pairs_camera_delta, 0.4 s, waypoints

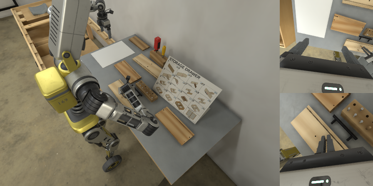R -98 -15 1183, -6 4 100, 99 -9 6, 6. L -260 -460 1199, 0 60 80, 60 64 -48, 110. Base. Camera 1001, 0 -60 -80

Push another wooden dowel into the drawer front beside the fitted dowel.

R: position x=+1 y=+7 z=+8 rotation rx=-0.2 ry=+0.2 rz=-0.1 grip=-6
